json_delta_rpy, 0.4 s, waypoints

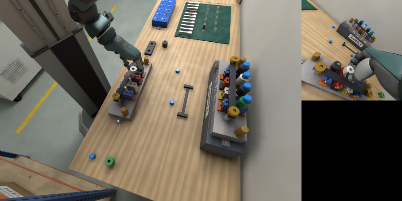R 351 108 110, 1 1 -100, 96 29 1, 20, tips 16 29 124, 21 65 125, 4 64 125. Base. Camera 679 -115 524, -37 34 -86, 73 68 -5

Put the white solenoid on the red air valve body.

{"arm": {"position": {"x": 0.2, "y": 0.2, "z": -9.2}, "rotation": {"roll": -0.8, "pitch": 0.2, "yaw": 0.2}, "grip": 0.06, "thumb": {"thumb_x": 0.1, "thumb_y": 10.3, "thumb_z": -2.8}, "index": {"index_x": -0.6, "index_y": -7.1, "index_z": -2.0}, "middle": {"middle_x": 0.2, "middle_y": -3.9, "middle_z": -1.3}}, "base": {"forward": 0.1, "left": 0.0, "turn_left": 0.0}}
